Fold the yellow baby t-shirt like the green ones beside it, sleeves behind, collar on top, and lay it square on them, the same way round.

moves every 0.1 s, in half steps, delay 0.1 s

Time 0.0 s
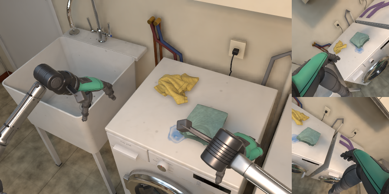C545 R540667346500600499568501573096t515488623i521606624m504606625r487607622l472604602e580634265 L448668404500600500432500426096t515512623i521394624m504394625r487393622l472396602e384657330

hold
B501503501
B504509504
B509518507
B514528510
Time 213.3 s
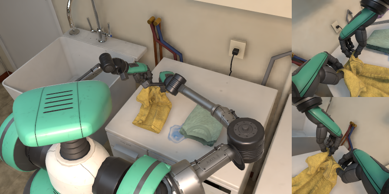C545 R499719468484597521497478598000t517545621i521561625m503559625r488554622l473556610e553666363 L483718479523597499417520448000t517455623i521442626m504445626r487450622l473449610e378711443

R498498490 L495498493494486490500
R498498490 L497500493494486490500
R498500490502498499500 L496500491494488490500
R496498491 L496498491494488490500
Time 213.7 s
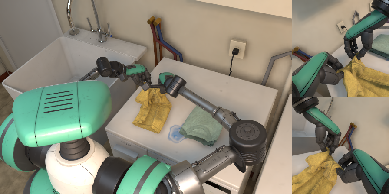C545 R498719466485596522496477597000t517545621i521561625m503559625r488554622l473556610e555666361 L482718477532595497425524438000t517456623i521442626m504445626r487450622l473449610e374714440

R496498491 L495498491493486492500
R496498491503498501500 L495498491493486492500
R498498490 L495498493494486490500
R498498490502498499500 L496500491494486490500
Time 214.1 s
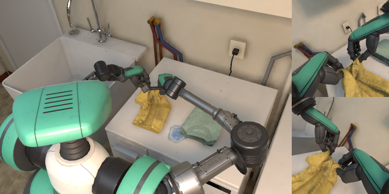C545 R498718464484596523495476597000t518545621i521561625m503559625r488554622l473556610e555667359 L481717475539592496434526430000t517456623i521442626m504445626r487450622l473449610e372716437

R496498491 L496498491494486490500
R497498493 L496498491495488491500
L498500494496492495500
R501500497
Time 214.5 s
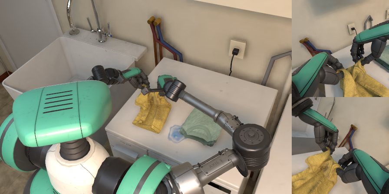C545 R497718462484596524494475597000t518545621i521561625m503559625r488554622l473556610e556667358 L481717473546589497442527423000t517456623i521442626m504445626r487450622l473449610e371719434

hold
hold
hold
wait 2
R507500495501498497500 L509500495504502499500
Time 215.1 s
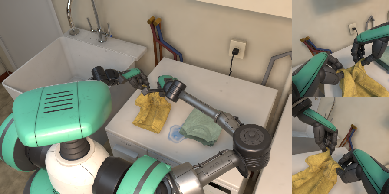C545 R498718462484596524494475597000t518545621i521561625m503559625r488554622l473556610e556667358 L481717473546589497443527422000t517456623i521442626m504445626r487450622l473449610e371719434

R515500490505498496500 L519502488506504500500
R518502486505498496500 L522502485507504502500
R518504486505498496500 L518502486507504502500
R515504488504498494500 L515504488507504502500
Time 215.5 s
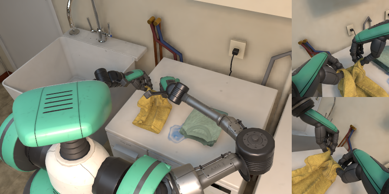C545 R501719460486596526492473596000t518545621i521561625m503559625r488554622l473556610e557667355 L485718471546589499441530425000t517456623i521442626m504445626r487450622l473449610e373720434

R511506489504498494500 L513506489507504502500
R509506490505498496500i499481493 L509506490505504502500
R507506491503498497500 L507508491505504502500
R506508493503500497500 L506508493504504500500
